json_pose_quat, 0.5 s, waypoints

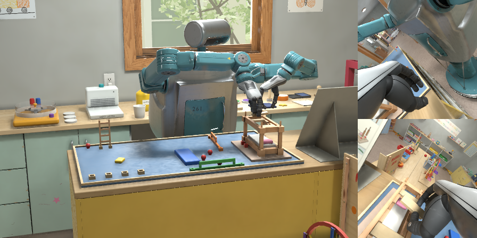R 581 13 146, 2 13 -99, 96 -27 -2, 7, tips 18 31 106, 18 62 108, 7 45 63. L 338 223 121, 0 0 -100, 23 97 0, 22, tips 15 -28 124, 23 -65 125, 6 -65 125. Base. Camera 2159 -974 591, -89 38 -24, 39 92 -1
{"right": {"position": [0.581, 0.013, 0.146], "rotation": [0.046, -0.795, -0.604, -0.047], "gripper": 0.007, "thumb": [0.018, 0.031, 0.106], "index": [0.018, 0.062, 0.108], "middle": [0.007, 0.045, 0.063]}, "left": {"position": [0.338, 0.223, 0.121], "rotation": [0.000, 0.117, 0.993, -0.001], "gripper": 0.022, "thumb": [0.015, -0.028, 0.124], "index": [0.023, -0.065, 0.125], "middle": [0.006, -0.065, 0.125]}, "base": [0.000, 0.000, 0.000]}

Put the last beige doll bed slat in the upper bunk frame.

{"right": {"position": [0.580, 0.027, 0.134], "rotation": [0.051, -0.778, -0.625, -0.051], "gripper": 0.000, "thumb": [0.018, 0.036, 0.104], "index": [0.019, 0.053, 0.104], "middle": [0.007, 0.044, 0.064]}, "left": {"position": [0.338, 0.224, 0.121], "index": [0.023, -0.065, 0.126], "middle": [0.006, -0.066, 0.125]}}
